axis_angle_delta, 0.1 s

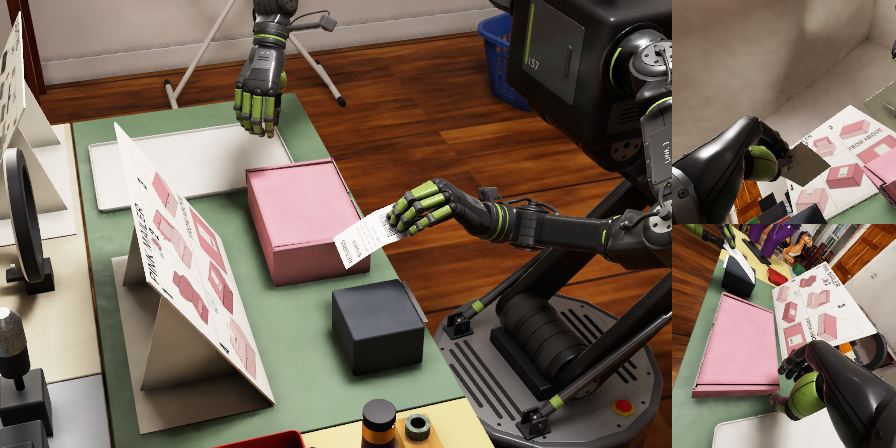R 560 -175 160, 2 3 -100, 58 81 3, 30, tips 15 24 124, 21 69 126, 4 69 125, -13 70 122, -27 72 109. L 478 188 162, 95 -12 -30, -29 7 -95, 0, tips 15 -43 124, 21 -54 125, 4 -53 126, -12 -50 121, -28 -50 110. Base. Camera 1009 1238 984, -31 -76 -58, -93 38 0

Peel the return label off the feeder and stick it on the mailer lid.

right position: 0.3 0.0 -0.2; rotation: 0.00 0.04 1.00 2.0; gripper: 3.0; thumb: 0.0 -0.1 0.0; index: 0.0 0.0 0.0; middle: 0.0 0.0 0.0; ring: 0.0 0.0 0.0; little: 0.0 0.1 0.0
left position: 1.2 -5.7 0.0; rotation: 0.32 0.95 0.00 0.6; thumb: 0.2 -1.1 -0.4; index: 0.0 0.6 -0.2; middle: 0.0 0.4 -0.1; ring: 0.0 0.0 0.0; little: 0.0 0.0 0.0
base: 0.0 0.0 0.0
